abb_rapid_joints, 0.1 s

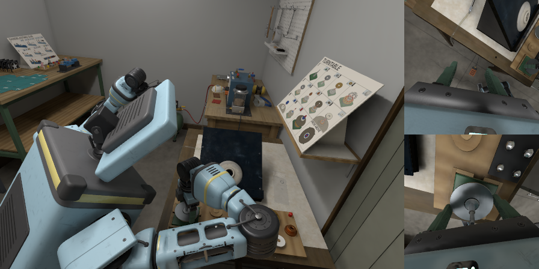R joints 138 36 -97 128 98 -84 107, 391 -115 59, -1 0 -100, -26 -97 0, 93. L joints 122 52 -38 115 93 -115 35, 484 272 281, 38 -19 -91, -42 -91 1, 65. Torso joints 262. Base. Camera 26 -569 756, 58 64 -51, 77 -63 8
T_ROB_R: MoveAbsJ [138.1,35.6,-97.0,128.0,98.2,-84.1,106.6], vmax, fine, tool0;
T_ROB_R: g_MoveTo 93.1;
T_ROB_L: MoveAbsJ [121.6,51.5,-37.9,114.7,93.0,-115.0,34.9], vmax, fine, tool0;
T_ROB_L: g_MoveTo 64.7;
Set_torso [261.6];
Set_base [0.0,0.0,0.0];

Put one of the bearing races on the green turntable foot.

T_ROB_R: MoveAbsJ [137.4,35.3,-98.9,128.2,96.5,-82.7,106.9], vmax, fine, tool0;
T_ROB_R: g_MoveTo 85.4;
Set_base [-0.1,0.0,0.0];
